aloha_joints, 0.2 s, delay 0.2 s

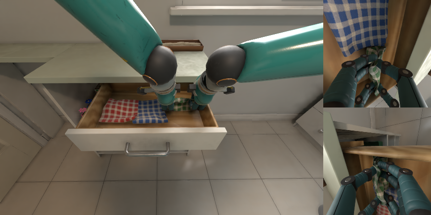R joints 65 40 -83 92 29 -61 -94, 542 -122 748, 56 0 -83, -83 1 -56, 0, tips 0 -7 143, 12 9 146, -12 9 145. L joints 97 14 -125 77 -133 36 119, 541 -28 746, 54 -15 -83, 84 -2 54, 0, tips 0 4 141, 12 -8 144, -12 -9 145. Torso joints 486. Base. Head 0 44. Camera 190 0 1046, 72 0 -69, 0 -100 0
[1.688, 0.240, -2.179, 1.347, -2.325, 0.627, 2.084, 0.00, 0.000, 0.004, 0.141, 0.012, -0.008, 0.144, -0.012, -0.009, 0.145, 1.132, 0.690, -1.453, 1.598, 0.514, -1.067, -1.639, 0.00, 0.000, -0.007, 0.143, 0.012, 0.009, 0.146, -0.012, 0.009, 0.145, 0.486, 0.000, 0.000, 0.000, 0.001, 0.767]

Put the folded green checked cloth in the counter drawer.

[1.668, 0.229, -2.185, 1.333, -2.224, 0.593, 2.017, 0.00, 0.000, -0.011, 0.132, 0.012, 0.007, 0.137, -0.012, 0.007, 0.137, 1.121, 0.683, -1.463, 1.582, 0.604, -1.058, -1.682, 0.00, 0.000, 0.011, 0.132, 0.012, -0.009, 0.137, -0.012, -0.008, 0.137, 0.486, 0.000, 0.000, 0.000, 0.001, 0.767]
